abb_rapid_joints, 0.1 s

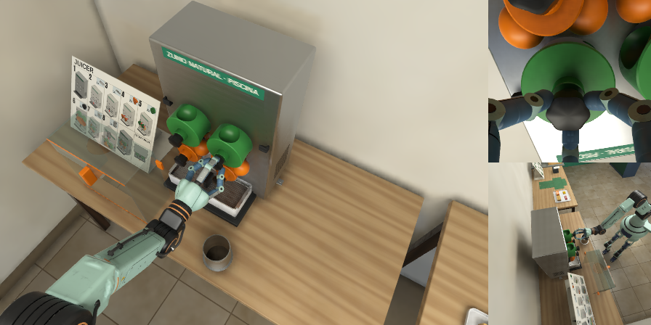R joints 12 32 99 16 -52 -55, 708 -207 309, 91 -41 0, 30 67 68, 33, tips 0 -26 145, 20 12 145, -20 13 145. Torso joints 198. Base. Camera 229 -330 1095, 53 5 -84, 12 -99 2
MoveAbsJ [11.7,32.2,98.7,15.9,-52.0,-55.2], vmax, fine, tool0;
g_MoveTo 32.9;
Set_thumb [0.0,-26.1,145.2];
Set_index [20.2,12.1,144.7];
Set_middle [-20.1,12.7,144.5];
Set_torso [198.5];
Set_base [0.0,0.0,0.0];

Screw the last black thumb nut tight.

MoveAbsJ [11.8,32.0,99.0,15.2,-52.0,-27.4], vmax, fine, tool0;
g_MoveTo 18.0;
Set_thumb [0.0,-2.2,133.3];
Set_index [-6.8,-5.9,126.7];
Set_middle [5.9,-5.3,127.6];
Set_base [0.2,0.0,0.0];
